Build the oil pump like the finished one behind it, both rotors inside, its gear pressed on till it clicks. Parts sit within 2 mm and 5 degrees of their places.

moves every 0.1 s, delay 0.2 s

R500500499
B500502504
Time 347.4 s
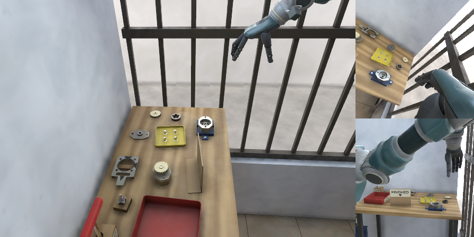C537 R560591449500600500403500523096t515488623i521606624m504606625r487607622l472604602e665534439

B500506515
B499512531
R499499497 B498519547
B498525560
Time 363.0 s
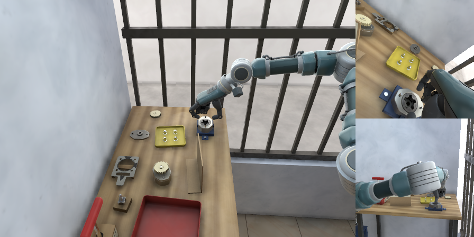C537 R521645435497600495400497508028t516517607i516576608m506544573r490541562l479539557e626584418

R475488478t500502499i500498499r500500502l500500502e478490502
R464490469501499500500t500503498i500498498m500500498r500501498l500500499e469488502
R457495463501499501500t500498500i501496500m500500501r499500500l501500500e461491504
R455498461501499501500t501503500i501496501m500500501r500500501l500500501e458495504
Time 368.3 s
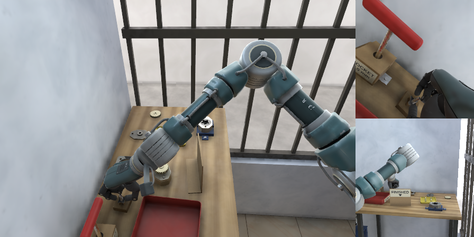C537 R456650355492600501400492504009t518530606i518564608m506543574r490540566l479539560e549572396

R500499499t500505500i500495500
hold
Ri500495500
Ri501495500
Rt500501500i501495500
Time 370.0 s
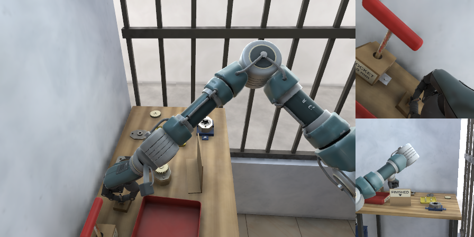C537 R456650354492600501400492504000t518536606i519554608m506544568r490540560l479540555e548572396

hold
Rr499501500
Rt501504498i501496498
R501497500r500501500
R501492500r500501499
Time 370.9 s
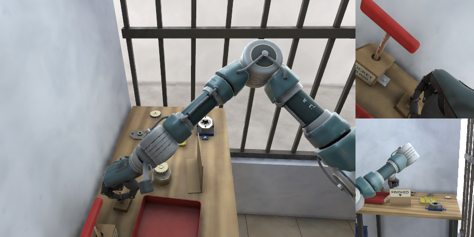C537 R456647355492600501400492503000t518535606i519554608m506544565r490542558l479541553e550572397

R515493556500501501500l500500499
R516496559i501495497r500501499
R517497559501501500500t501505498m500501499e533533532
R517498559t501506498i501494497r500500499e531532526
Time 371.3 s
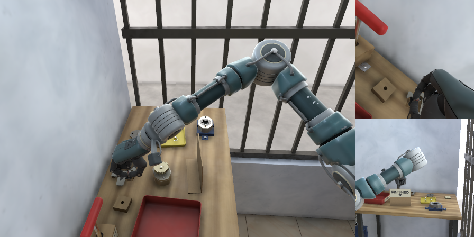C537 R460643372492600500400492504000t517536606i519554608m506544564r490543557l478542552e561578409

R519497556501501500500t501507497e531514517
R523497553i501493496e533499511
R530494551e536484505
R538495547501501500500e541484504
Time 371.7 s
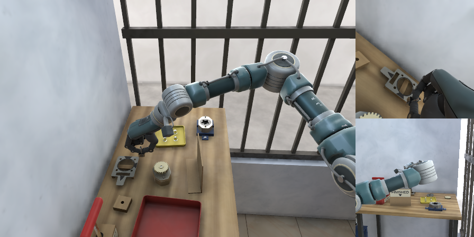C537 R467643395492600500400492504000t517536606i519554608m506545563r490543556l478541551e574589420

R545496543501502500500e545484502
R550497537
R553498532
R554498530500501499500
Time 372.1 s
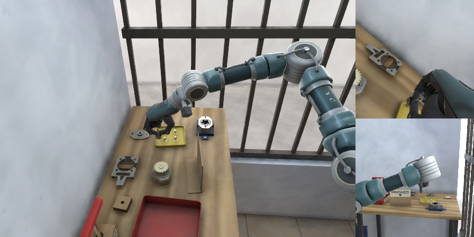C537 R481641414491600501401491505000t517536606i520554608m506545563r490543556l478541551e591582421

R555497529
R555497529501501499500
R551500526501501500500
R543504523
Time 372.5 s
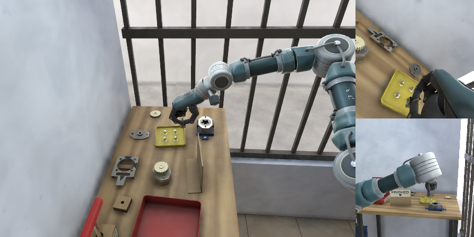C537 R502641426491600501401491506000t517536606i520554608m506545563r490543556l478541551e611578419

R530505516
R515503508
R504500501500500499500e500499500
hold
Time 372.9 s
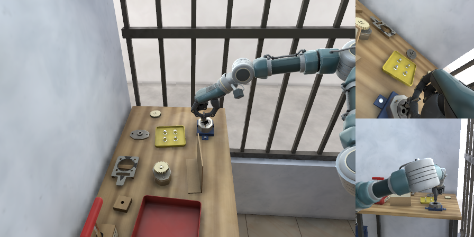C537 R519642435490600501401490507000t517536606i520554608m506545563r490543556l478541551e627582417

hold
R499500499
hold
R499500499
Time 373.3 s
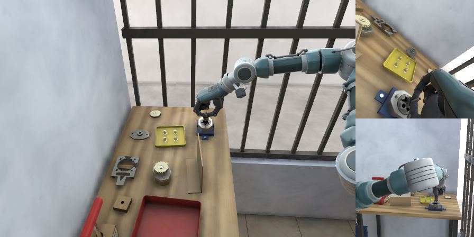C537 R520642436491600501401491507000t517536606i520554608m506545563r490543556l478541551e628581416

R498500499
hold
hold
hold
R500502497507501501500
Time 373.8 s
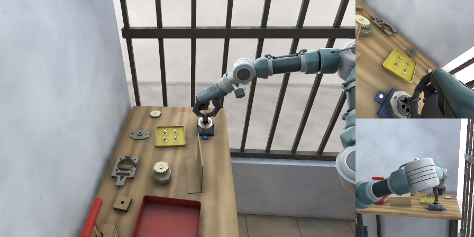C537 R520643436491600501401491507000t517536606i520554608m506545563r490543556l478541551e627581417

R500505496512502502500
R500506495511501502500
R500504497
R500503497
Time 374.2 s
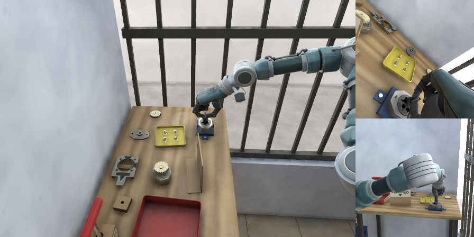C537 R520644436490599509401490508000t517536606i520554608m506545563r490543556l478541551e626577415

R500501497499500500500
R500501498497500500500
R500502500494500500500
R500503502492500500500
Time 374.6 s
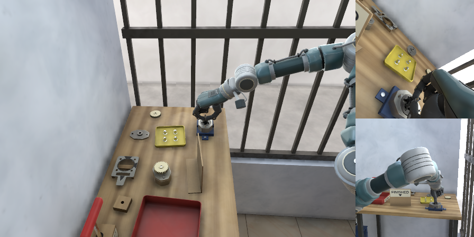C537 R520645435489599513401488507000t517536606i520554608m506545563r490543556l478541551e626574414

R500503502491500500500t502506497i500494496
R500503501494500500500t502507497i500493496
Ri501493496
hold
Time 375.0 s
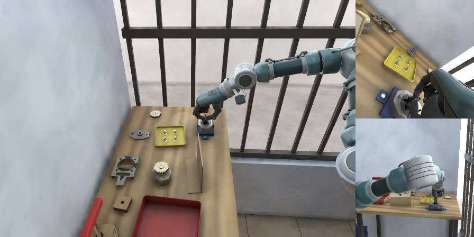C537 R520645435489599504401488508000t517536606i519554608m506545563r490543556l478541551e627580416

hold
R500496499
R500492499
Rt501506497i501494497
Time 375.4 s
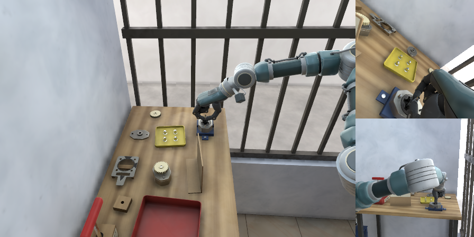C537 R519646435489599501401488508000t518536606i519554608m506545563r490543556l478541551e627582417

R500496499t501504498i501496498
Rt501503498i501497498m500499501r500500501
R500499499m500499502l501500501
Rr500499502
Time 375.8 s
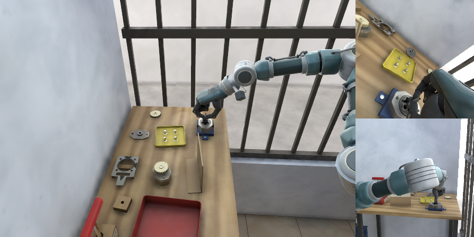C537 R520644436489599501401489508000t518536606i519554608m506545563r490543556l478541551e628581417

Rt500504499l501499501
Rm500500501
R501499498
Rt500504498i500496498
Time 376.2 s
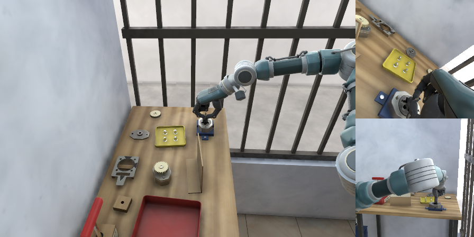C537 R520644436489599501401489508000t518535606i519554608m506544565r490542558l479541552e628581416

Rm500500499r500500499l500501500
hold
hold
R500501498504501499500t501505498r499501499l500500499
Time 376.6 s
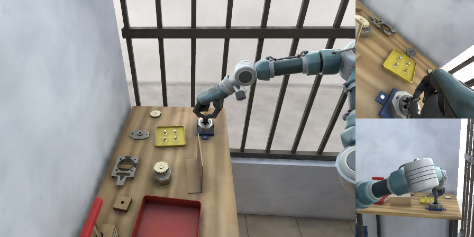C537 R520644435489599501401489508000t518536606i519554608m506544565r490542558l479541552e628581416

R500503497507502499500i501495498m500500499
R500503496507502499500r500501499
R500503497m500501499
R500503498t500505497i501495497
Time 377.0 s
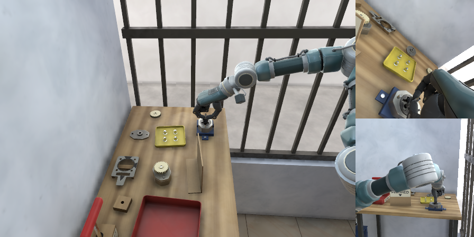C537 R520644435490599507401489510000t518536607i519554608m506544564r490543557l478541552e627578415

R500502497r500500499l500501499
R500501498497500500500
R500501500494500500500t501506497
R500502502491500500500
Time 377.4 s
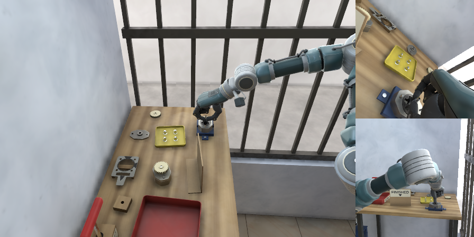C537 R520646435490599509401490510000t518535606i519554608m506545563r490543556l478542551e626575414

R500502502491500501500
hold
R500500499498500500500
hold
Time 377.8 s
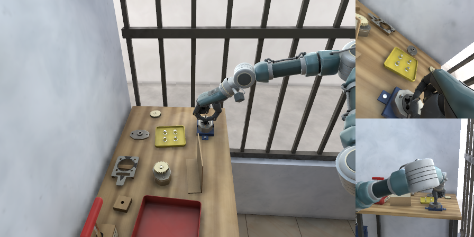C537 R520646435489599497401490511000t518535606i519554608m506545563r490543556l478542551e627582417

hold
hold
R500500500
hold
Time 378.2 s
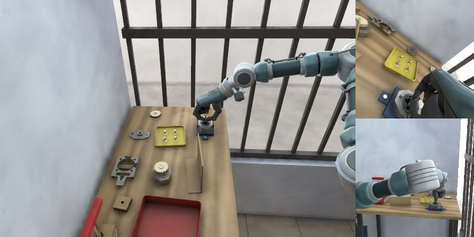C537 R520646435490599497401490511000t518535606i519554608m506545563r490543556l478542551e627583417

R500501499500498500500
R500502499500497500500
R500504499500497500500
R500505499
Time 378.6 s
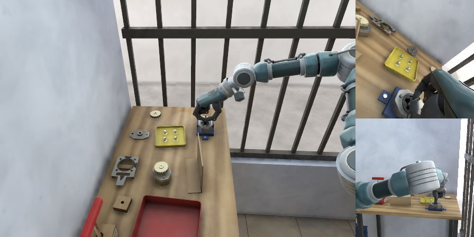C537 R520647435490599496401490509000t518535606i519554608m506545563r490543556l478542551e627583417

R500504499
hold
hold
Rt500503499i500497499
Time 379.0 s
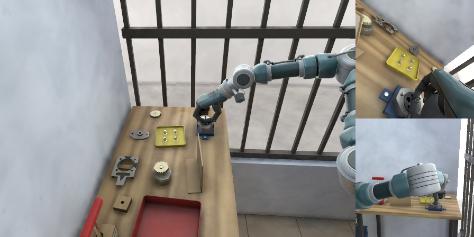C537 R520648435490599496401490508000t518536606i519554608m506545563r490543556l478542551e627585418

Rt500500501i500499500
Rt500499500i500501500
Rt500498500i500502500
Rt500497500i500503500
Rt500496500i500503499
Rt500491500i499510499m500499504r500499504l501498503
